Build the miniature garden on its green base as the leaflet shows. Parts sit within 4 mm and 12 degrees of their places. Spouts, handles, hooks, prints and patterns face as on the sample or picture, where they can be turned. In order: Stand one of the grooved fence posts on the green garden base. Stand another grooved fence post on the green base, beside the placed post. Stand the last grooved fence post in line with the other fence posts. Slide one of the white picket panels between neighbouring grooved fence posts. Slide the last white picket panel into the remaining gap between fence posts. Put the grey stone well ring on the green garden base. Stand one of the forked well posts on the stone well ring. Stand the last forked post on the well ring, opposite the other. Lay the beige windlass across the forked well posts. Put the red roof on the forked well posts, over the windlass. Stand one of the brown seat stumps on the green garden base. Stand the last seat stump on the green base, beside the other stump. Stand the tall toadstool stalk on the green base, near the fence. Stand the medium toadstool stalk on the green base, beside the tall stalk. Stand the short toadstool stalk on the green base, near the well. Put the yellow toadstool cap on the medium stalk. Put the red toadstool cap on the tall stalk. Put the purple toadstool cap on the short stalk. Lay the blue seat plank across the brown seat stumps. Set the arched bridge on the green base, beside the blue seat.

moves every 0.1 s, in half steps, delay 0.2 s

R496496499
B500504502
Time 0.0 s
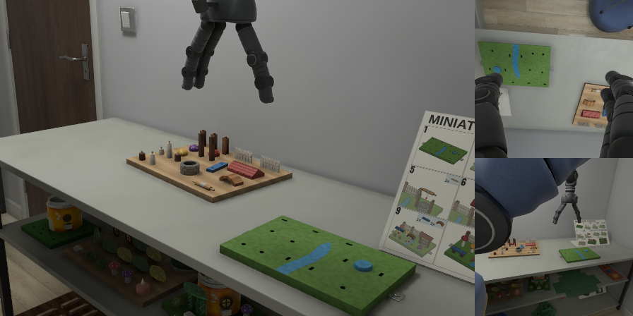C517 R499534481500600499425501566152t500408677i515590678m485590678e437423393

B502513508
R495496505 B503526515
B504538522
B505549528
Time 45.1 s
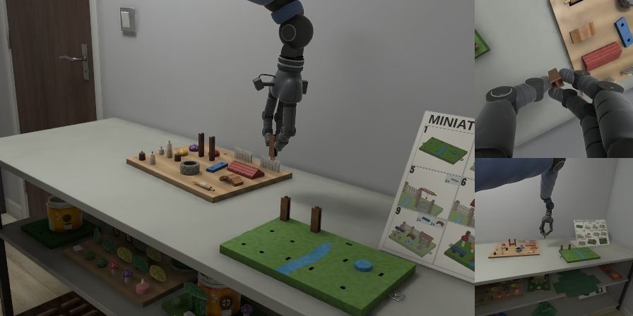C517 R531578543490599509471489595000t500487676i515516677m485502675e446458483

R545500399
R543500398500498500500
R543502398500498500500
R544504396
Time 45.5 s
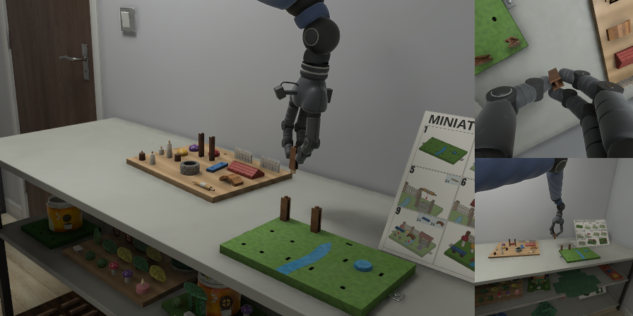C517 R542579521489599509470488595000t500487676i515516677m485502675e446460482

R543508398498498499500
R543510398
R542514400498498499500
R541518402498498499500e531552543
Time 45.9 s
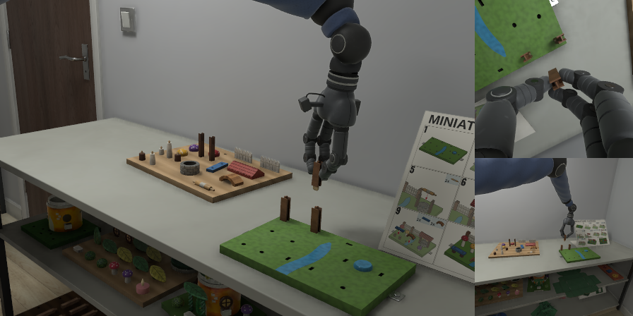C517 R552581499488599509469487594000t500487676i515516677m485502675e450465486

R535522414e530556537
R526522430498498499500e527564526
R517526450e522564514
R510528466
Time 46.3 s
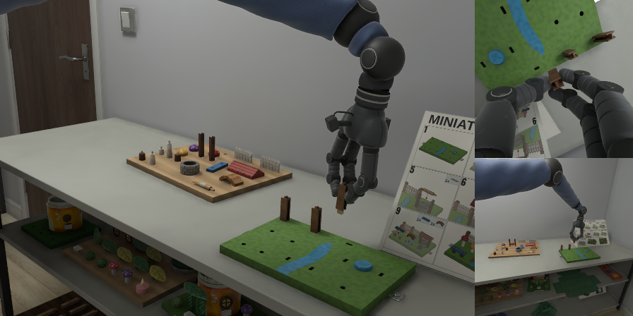C517 R561586481488599509468487594000t500487676i515516677m485502675e455474492

R504522481
R499514493501500498500
R496504500
R493498501
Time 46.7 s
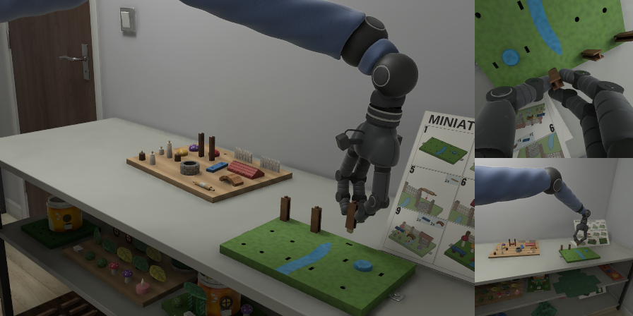C517 R564592476488599509467487594000t500487676i515516677m485502675e457480492

R493496501
hold
R495498502
R494500503499500497500
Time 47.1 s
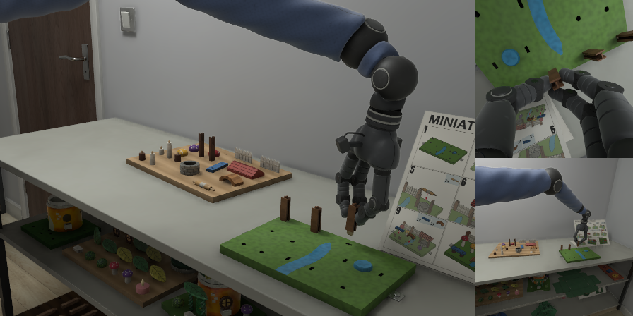C517 R563592476488599509467487594000t500487676i515516677m485502675e456481492

R493506508498500495500
R493510508498500495500
R492512507498498495500
R493510505
